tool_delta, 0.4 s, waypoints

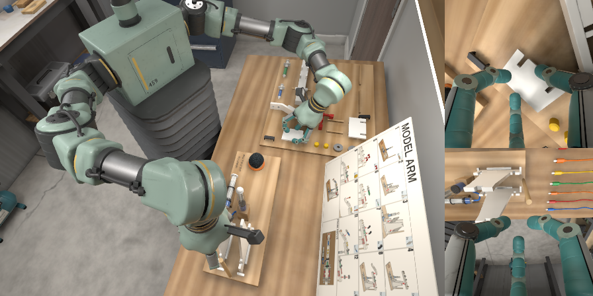R -98 544 157, -7 100 0, -73 -5 -69, 27, tips 0 -22 147, 19 11 146, -19 11 147. L 152 765 596, -39 92 8, 64 20 75, 41, tips 0 33 146, 18 -10 143, -24 -21 146. Base. Camera 799, -11 81 58, 99 13 0

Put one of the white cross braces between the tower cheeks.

R451465507521495468486t500504499i496498498m505498498 L506497485500500500485t500491497i500500500m508511496 B500500500
